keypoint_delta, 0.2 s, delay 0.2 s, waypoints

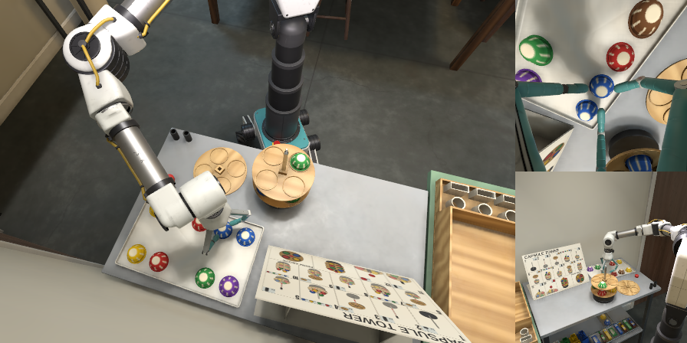R -117 848 202, 0 100 -1, 29 1 96, 50, tips 0 -31 170, 27 16 170, -27 16 170. Base. Camera 879, -1 91 41, 100 1 0

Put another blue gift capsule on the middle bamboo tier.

R502521502498500496500501504t500500500i500500500m500500500 B500500500
